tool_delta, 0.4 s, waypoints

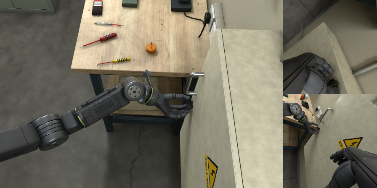R 2 638 61, 0 100 0, 74 0 67, 81, tips 13 -10 103, 18 89 104, 3 90 105, -11 90 102, -24 88 86. L 158 815 428, 99 -12 0, -12 -96 25, 32, tips 12 -17 104, 18 -61 105, 4 -63 105, -11 -62 102, -24 -64 92. Camera 1883, 0 87 49, 100 0 0

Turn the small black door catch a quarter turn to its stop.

R500500500500500500500 L501508441500500499549t500527500i500474500m500474500r500475500l500477494
